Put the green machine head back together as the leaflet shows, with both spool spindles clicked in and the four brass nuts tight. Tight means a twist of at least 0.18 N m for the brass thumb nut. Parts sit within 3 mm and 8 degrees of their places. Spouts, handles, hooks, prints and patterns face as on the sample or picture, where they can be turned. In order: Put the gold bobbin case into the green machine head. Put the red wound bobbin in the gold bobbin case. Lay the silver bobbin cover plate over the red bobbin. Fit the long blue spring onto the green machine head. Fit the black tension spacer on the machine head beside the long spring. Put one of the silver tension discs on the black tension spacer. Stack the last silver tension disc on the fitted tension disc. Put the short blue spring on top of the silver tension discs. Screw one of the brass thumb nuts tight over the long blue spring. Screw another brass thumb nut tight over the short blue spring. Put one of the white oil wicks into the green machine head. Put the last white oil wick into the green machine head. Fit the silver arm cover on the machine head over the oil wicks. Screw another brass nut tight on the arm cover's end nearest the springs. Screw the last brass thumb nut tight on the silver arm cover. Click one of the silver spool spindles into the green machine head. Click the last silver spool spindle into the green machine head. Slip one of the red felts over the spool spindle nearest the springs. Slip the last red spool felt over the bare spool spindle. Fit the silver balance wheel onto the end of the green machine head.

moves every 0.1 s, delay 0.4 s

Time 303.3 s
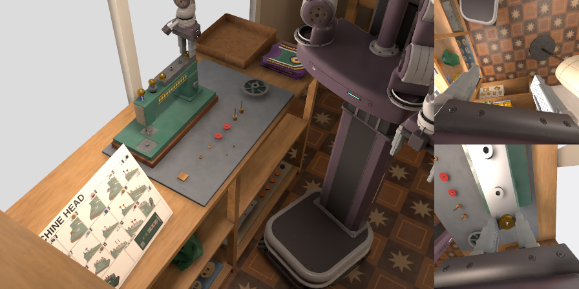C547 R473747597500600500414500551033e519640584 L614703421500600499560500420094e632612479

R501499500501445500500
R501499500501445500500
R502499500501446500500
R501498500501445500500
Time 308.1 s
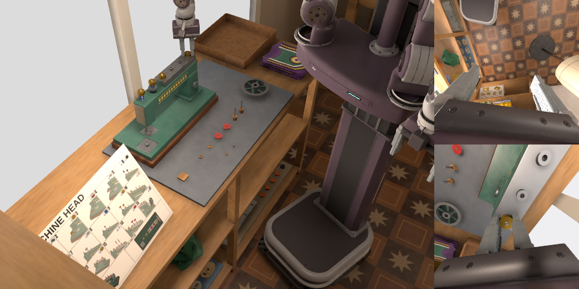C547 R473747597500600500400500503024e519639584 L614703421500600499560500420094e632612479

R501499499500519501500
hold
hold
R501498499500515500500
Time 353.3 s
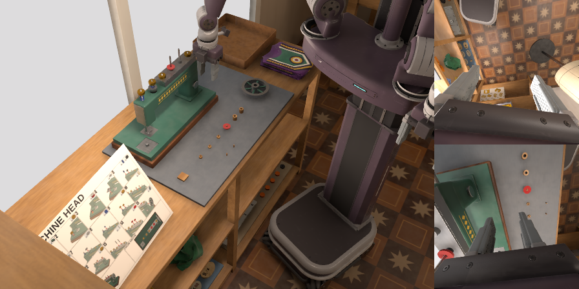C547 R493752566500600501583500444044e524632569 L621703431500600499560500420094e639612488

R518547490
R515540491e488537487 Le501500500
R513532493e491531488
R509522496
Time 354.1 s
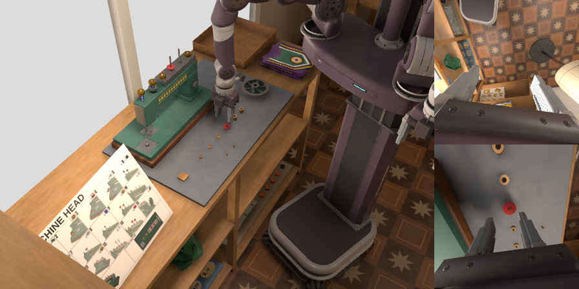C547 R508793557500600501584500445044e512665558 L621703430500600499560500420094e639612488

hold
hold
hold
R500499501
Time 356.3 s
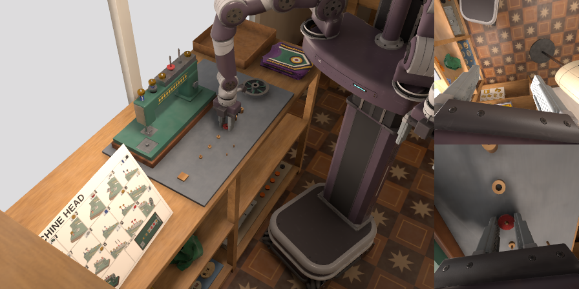C547 R509804557500600500584500445029e510676558 L621703430500600500560500420094e639612488

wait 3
R501495500
R500489500
R499480502
R496473504
R492468506
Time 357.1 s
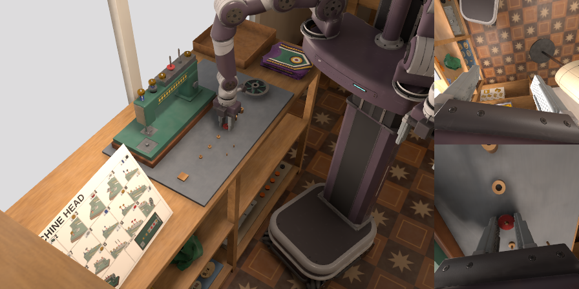C547 R509804557500600500584500445029e510676558 L621703430500600500560500420094e639612488

R487466508
R485467509e498470510 Le500501500
R487472508500500500500e499475508 Le500501500
R490476507e502479508 Le500501500
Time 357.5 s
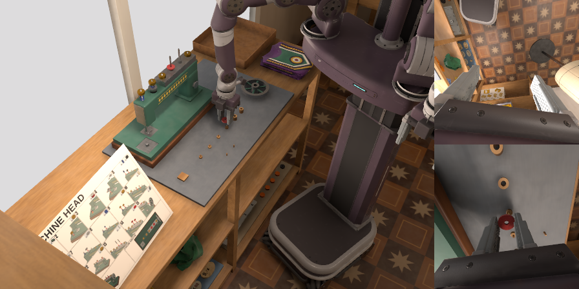C547 R507794558500600500584500445029e511669559 L621703430500600500560500420094e639612488

R490476507e505481508
R487470508e508477510
R483461511e512470513
R481455513
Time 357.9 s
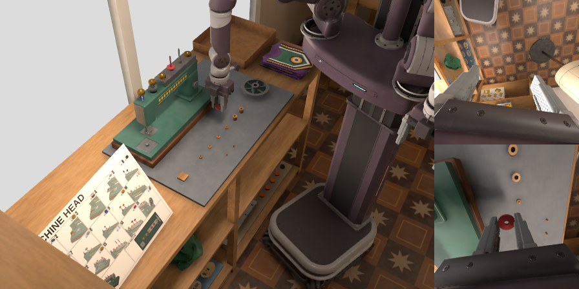C547 R502782561500600500584500445029e512655563 L621703430500600500560500420094e639612488

R480454513
R479453512
R479454512
R479454513501500500500
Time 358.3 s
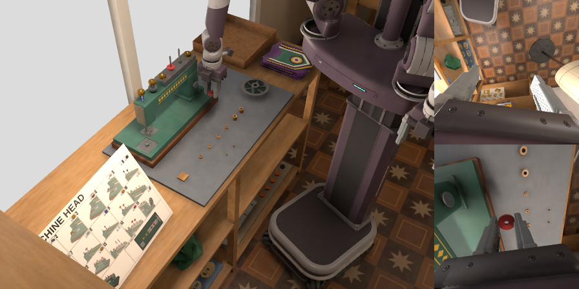C547 R494766566500600499584500445029e516644568 L621703431500600500560500420094e639612488

R479454513
R479458513
R477466515
R473477517
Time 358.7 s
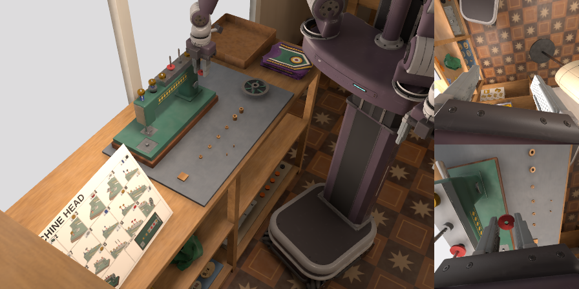C547 R485746571500600499584500445029e523632573 L621703431500600500560500420094e639612488

R471489518
R474497517
R481503512
R489506507501501501500
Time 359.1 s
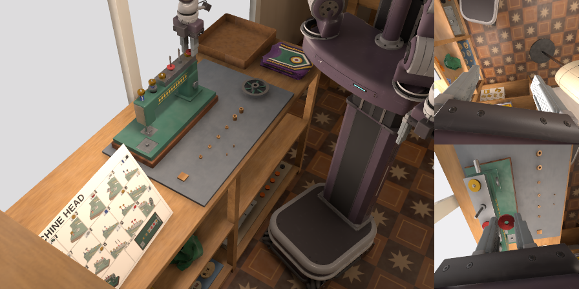C547 R475730577500600499584500445029e528626576 L621703431500600500560500420094e639612488

R496507503
R501505500
R502502500
hold
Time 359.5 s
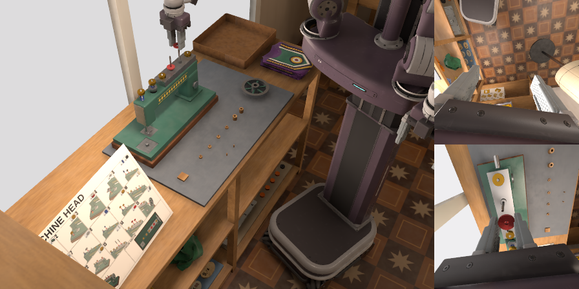C547 R464729583500600499584499445029e523632580 L620703431500600499560500420094e639612488

R501499500
hold
hold
hold
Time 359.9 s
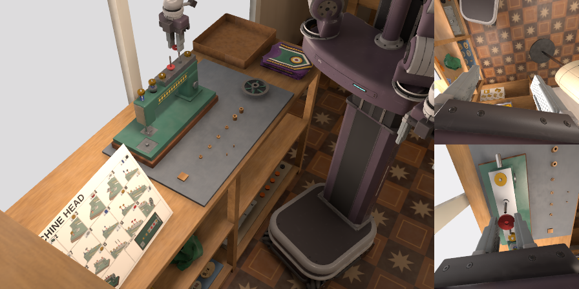C547 R464731584500600500583500444029e521634580 L621703431500600499560500420094e639612488

hold
hold
R503499500
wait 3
R502499501
R502499502
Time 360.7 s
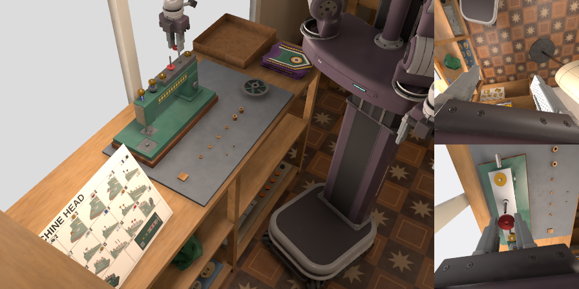C547 R464731583500600500583500445029e521634580 L620703431500600499560500420094e639612488

R503499503
R504500504
R504500504
R504500504
R503500504
R503500503499499500500
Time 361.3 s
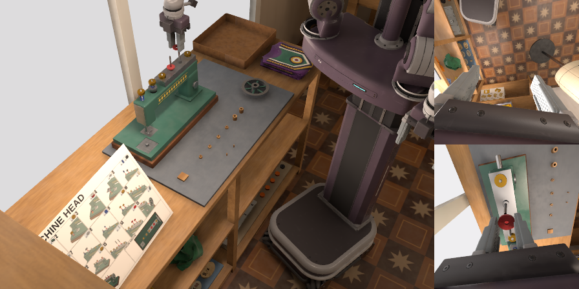C547 R464732584500600500583500445029e522634580 L620703431500600499560500420094e639612488

R502501502
R502502501500500500500
R501503500
R501504500
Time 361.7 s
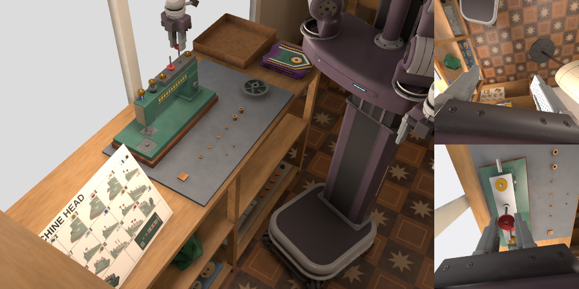C547 R465732586500600500583500445029e522634581 L621703431500600499560500420094e639612488

R501505500
R502505500
R502504500
R501504500
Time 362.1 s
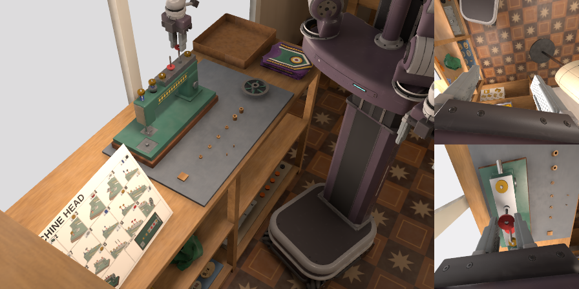C547 R466733586500600500584500445029e521634582 L621703431500600499560500420094e639612488

R501504500
R501504500
R502504500
R502504500
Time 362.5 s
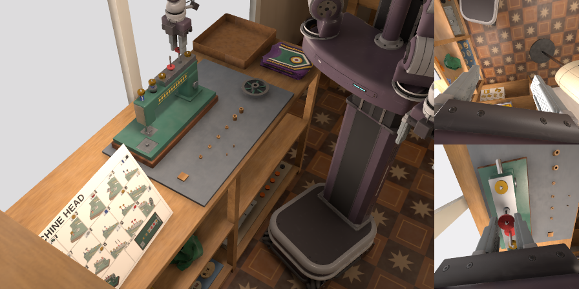C547 R466736586500600500584500445029e520636582 L620703431500600499560500420094e639612488

R502504500
R501505500
R501505500
R501504500
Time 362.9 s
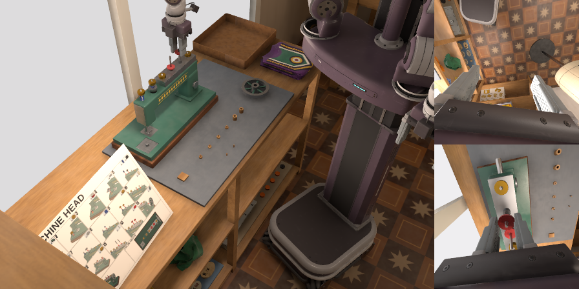C547 R465738586500600500584500445029e520637582 L620703431500600499560500420094e639612488

R502504500
R502504500
R502504500
R501504501
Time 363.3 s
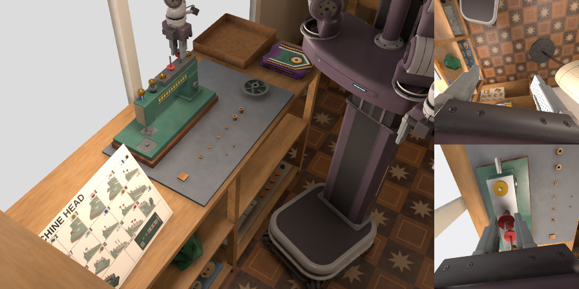C547 R466741586500600500584500445029e519638582 L621703431500600499560500420094e639612488

R501504501
R501504500
R501504500
R502504500
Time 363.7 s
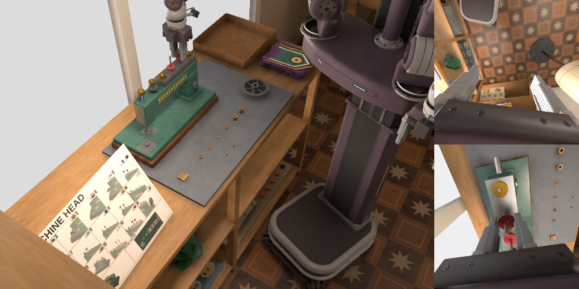C547 R466743586500600500584500445029e518640582 L621703431500600499560500420094e639612488

R502502500
hold
hold
R501499500500500500511
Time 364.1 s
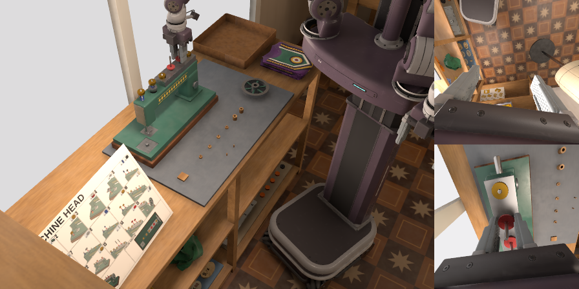C547 R465746586500600500584500445029e517641582 L620703431500600499560500420094e639612488

hold
hold
hold
R502497500
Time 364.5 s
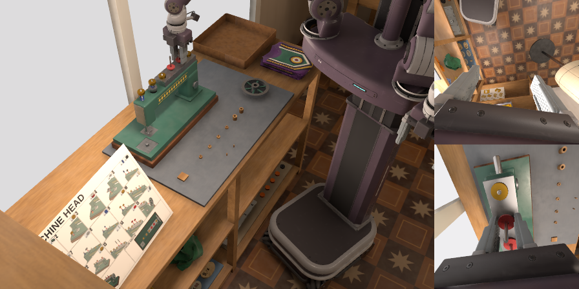C547 R466747586500600500584500445029e517642582 L620703431500600499560500420094e639612488

R502493500
R502487500
R502477500
R502470501
R503470501500501500500
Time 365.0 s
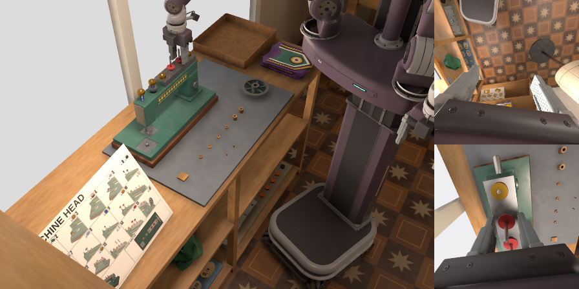C547 R466746586500600500584500445040e517642582 L620703431500600499560500420094e639612488

R506474500500502500506
R513484499500505500500
R521493499500508499500
R529497500500512499500
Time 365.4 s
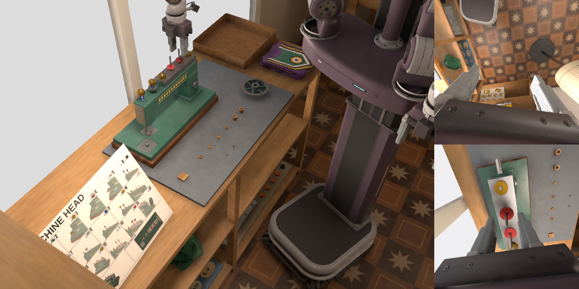C547 R466736586500600500583500445040e520636582 L621703431500600499560500420094e639612488

R535500501500515500500
R537506504500517500500
R536512507499518500500
R533520510499518500500
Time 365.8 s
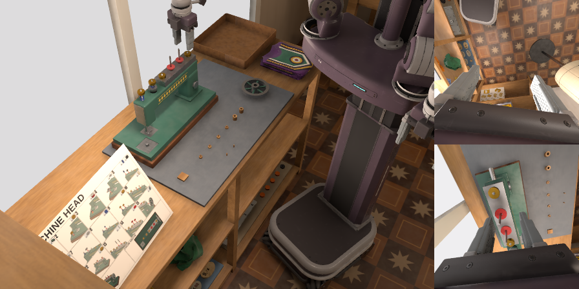C547 R472730586500600500578500437046e525629581 L620703431500600499560500420094e639612488

R530526512500518499500
R528529513500518499500
R527529513500518500500
R528529513500518500500
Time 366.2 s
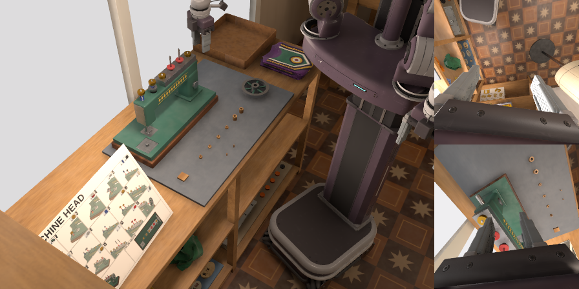C547 R488734588499600499558500419046e531623582 L621703431500600500560500420094e639612488

R529529513500518500500
R528529513500518500500
R528529513500518500500
R528529514500518500500
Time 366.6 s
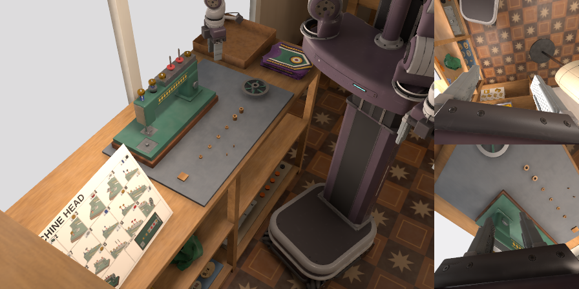C547 R500748593500600499533500406046e530626587 L621703431500600499560500420094e639612488

R528529514500518500500
R528529513500518500500
R529529512500518501500
R529529513500518500500
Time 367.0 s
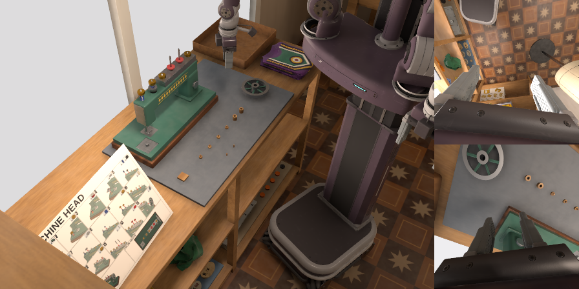C547 R512761599500600499506499400046e526634594 L621703431500600500560500420094e639612488

R528529513500518500500e496532529 Le501500500
R527528513501517500500
R526526512501516500500
R522522510500514500500
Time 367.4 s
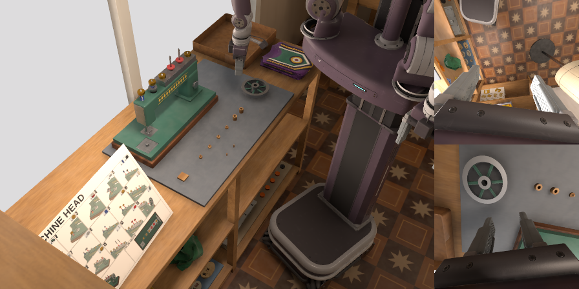C547 R524774605500600499478499402046e523645604 L621703431500600500560500420094e639612488

R517517508500511500500
R512512505501508500500
R508507503501505500500
hold
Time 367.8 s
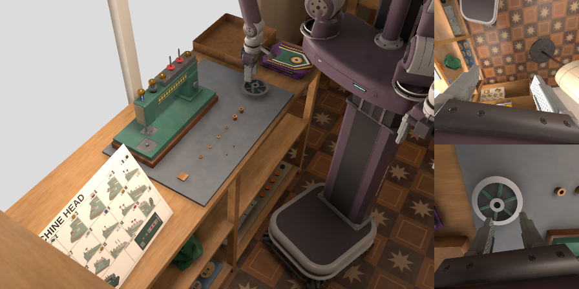C547 R536787610500600499454500411046e523659617 L621703431500600499560500420094e639612488

hold
hold
hold
hold
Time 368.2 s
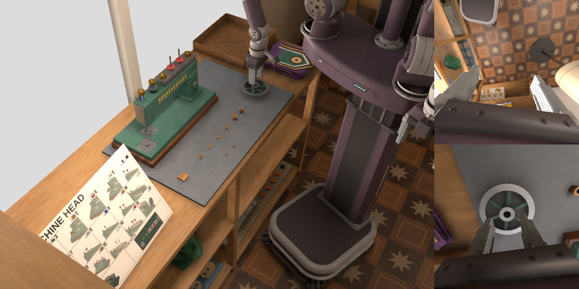C547 R540791613500600500445500417046e526666624 L621703431500600499560500420094e639612488

R500500499
hold
R500499499
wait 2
R501504500
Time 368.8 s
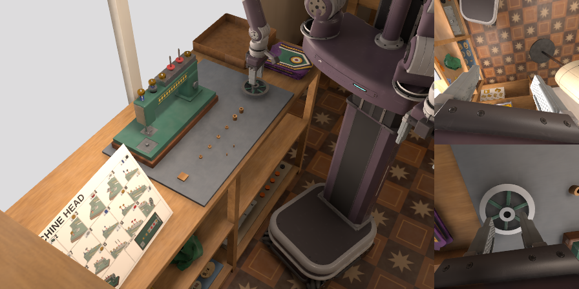C547 R540791613500600500445500416046e526667623 L621703431500600499560500420094e639612488

R501509499
R501513499
R501516499
R501514499
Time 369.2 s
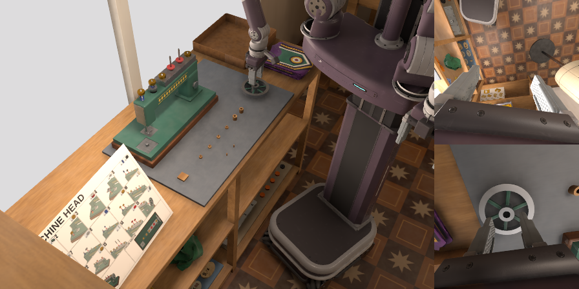C547 R540792612500600500445500416046e526666623 L621703431500600499560500420094e639612488

R501510499
hold
hold
R500499500500500501460
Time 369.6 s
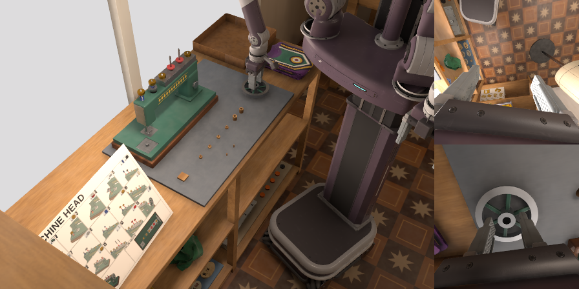C547 R540797612500600500445500416046e525673624 L621703431500600499560500420094e639612488

R500499500500500501460
R501499500500500500460
R501499500500500500490
R501499500500500500490
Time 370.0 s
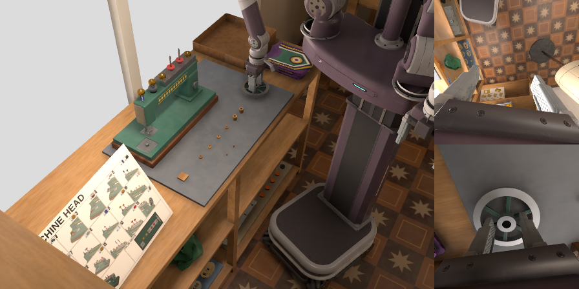C547 R540800612500600500445500416046e525675624 L621703431500600499560500420094e639612488

R501499500500500500490
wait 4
R501494500
R500488500
R498480500499500501500
R495472499496500502500
R489475500492500505500
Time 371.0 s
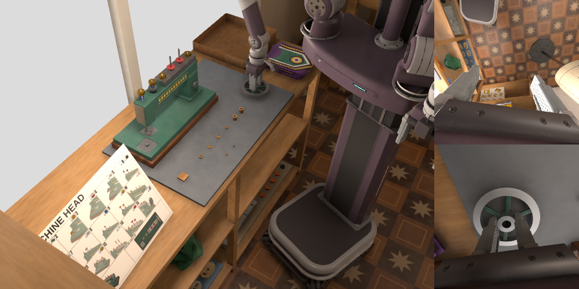C547 R540800612500600500445500416031e525676624 L621703431500600499560500420094e639612488

R483481501489500508500
R479485503487500509500
R477487504485500510500
R478488503485500510500
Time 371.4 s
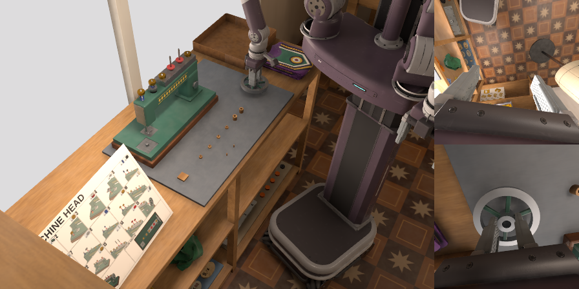C547 R539793612498600497445497417031e527667625 L620703431500600499560499420094e639612488

R478488502485500510500
R477487502485500510500
R478486502484500510500
R478486502484500511500
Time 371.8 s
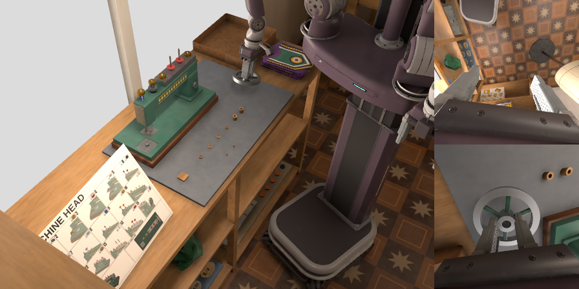C547 R529786613485596478447473420031e533662632 L621703431500600499560500420094e639612488

R478486502485500511500
R478486502485500510500
R477485502484500510500
R478485502484500510500
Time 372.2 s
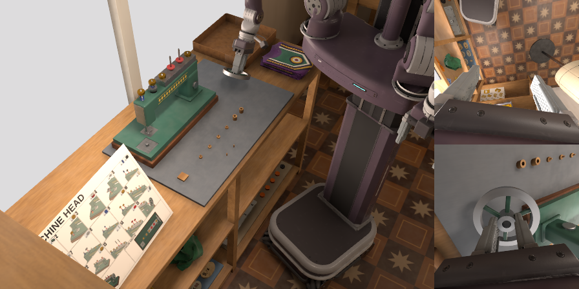C547 R520782614473587459452451427031e538663637 L621703431500600499560500420094e639612488

R478485503484500511500
R478485503484500511500
R478485503484501511490
R478484503484501511490
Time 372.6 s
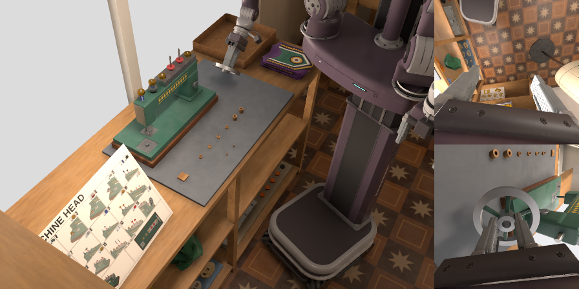C547 R510777615461570441461429441031e540669641 L621703431500600499560500420094e639612488

R478484503484500510490
R477485503484500510500
R478485503484501511500
R481485503486501510500
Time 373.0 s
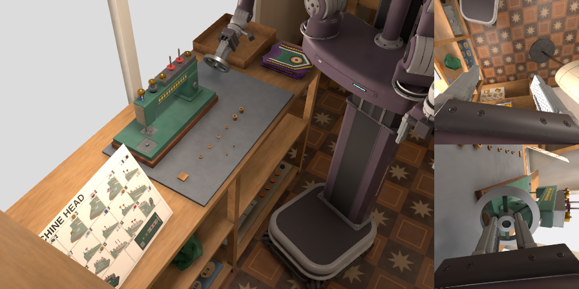C547 R499771617451544425475410463030e541680642 L621703431500600499560500420094e639612488

R484487503488501509500
R489490502491500506500
R494492500494500504500
R497494499
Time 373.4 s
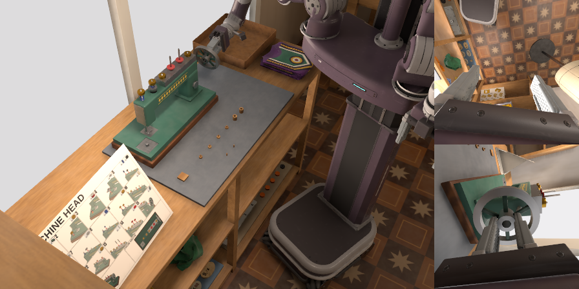C547 R489765619446518418490402485030e540694640 L621703431500600499560500420094e639612488

hold
R501498500499500501500
hold
hold
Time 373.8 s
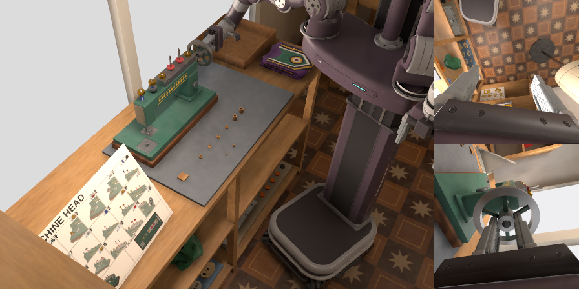C547 R483761620445502416499400498030e540704637 L621703431500600499560500420094e639612488

R501497499
hold
hold
hold
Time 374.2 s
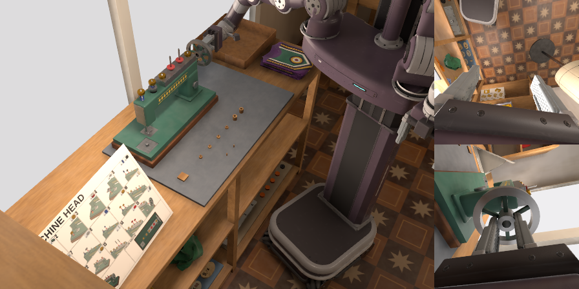C547 R483761620445501417499400499030e540705637 L621703431500600499560500420094e639612488

R502498497
R502498495499501501500
R502498494
R502499494
R502499494499501500500
R501498494
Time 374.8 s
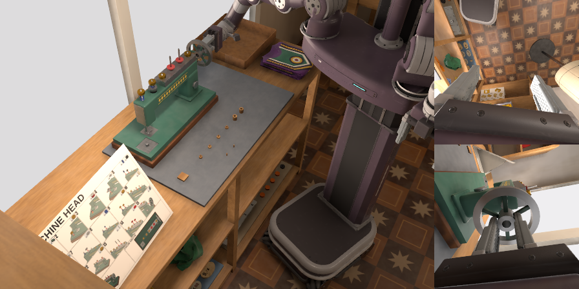C547 R483761620445501417500400499030e540705637 L621703431500600499560499420094e639612488

R501498494499500501500
R502498494499500501500
R502499494499501501500
R501498494
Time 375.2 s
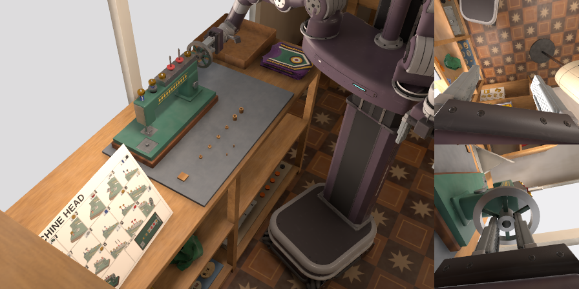C547 R483762618443500418500400500030e539703637 L621703431500600499560499420094e639612488

R501498494
R500498494499500501500
R499498495
R499498495
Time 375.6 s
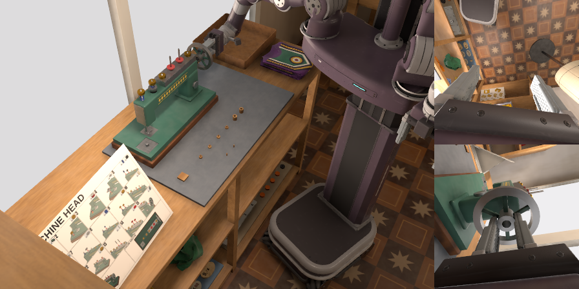C547 R483762615442499418500400500030e538703637 L621703431500600499560499420094e639612488

R499497494
R498497494
R498497494
R499497494
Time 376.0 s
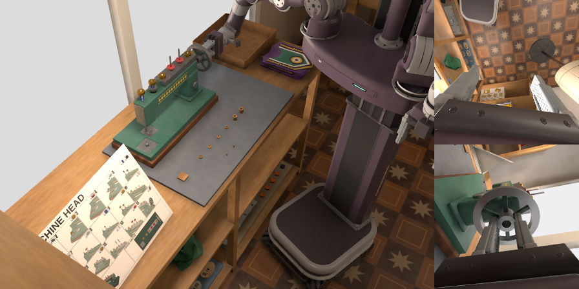C547 R482762613442499418501400501030e537702636 L621703431500600499560500420094e639612488

R499497494
R499497494
R499497495
R499497494
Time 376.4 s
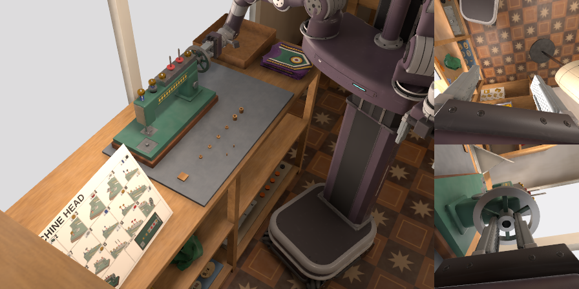C547 R481762611442499418501400501030e536702635 L620703431500600499560499420094e639612488

R498497494
R498497494
R499497495
R499497496
